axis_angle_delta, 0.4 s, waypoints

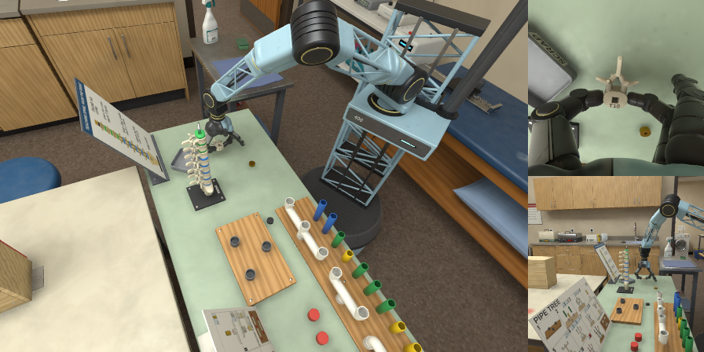R 507 -512 43, 0 0 -100, -96 27 0, 33, tips 0 -30 157, 30 99 174, 0 26 160, -30 104 172. Base. Camera 1106 129 934, -53 -34 -78, -62 78 8

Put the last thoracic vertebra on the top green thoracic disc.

position: 1.2 0.4 8.9; rotation: -0.02 0.02 1.00 11.6; gripper: 2.0; thumb: 0.0 0.3 -0.1; index: 0.0 -0.5 0.2; middle: 0.0 -0.6 -0.3; ring: 0.0 -0.5 0.3
base: 0.1 0.0 0.0
